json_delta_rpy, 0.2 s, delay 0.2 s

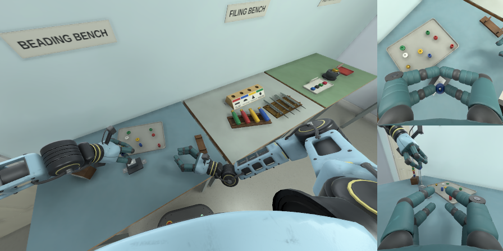R 360 -24 98, 56 83 0, 83 -56 -1, 18, tips 19 -17 132, 19 17 131, -19 17 131, -19 -17 131. L 414 182 141, 45 -35 -82, -62 -79 0, 0, tips 19 6 108, 19 -8 108, -19 -15 109, -19 15 109. Base. Camera 125 -15 616, 59 -13 -79, -21 -98 0

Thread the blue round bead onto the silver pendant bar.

{"right": {"grip": 0.17}, "left": {"position": {"x": 0.9, "y": 0.6, "z": -30.6}}}
